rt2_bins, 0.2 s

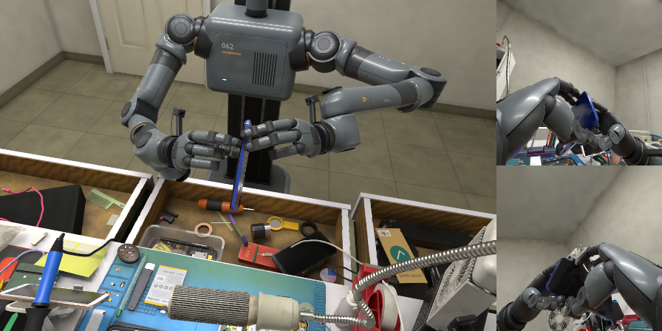R 631 60 374, 1 100 2, 71 -2 70, 43, tips 17 6 119, 27 87 120, 6 44 75, -13 40 67. L 615 83 384, 35 -91 -23, -68 -7 -73, 69, tips 17 -7 124, 28 -94 125, 6 -90 125, -14 -43 56. Camera 1085 138 767, -73 -9 -68, -17 98 6

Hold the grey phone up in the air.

0 128 130 128 128 128 128 140 128 128 128 128 128 128 128 128 128 128 128 128 128 128 128 128 128 128 112 128 128 128 128 128 128 128 128 128 128 128 128
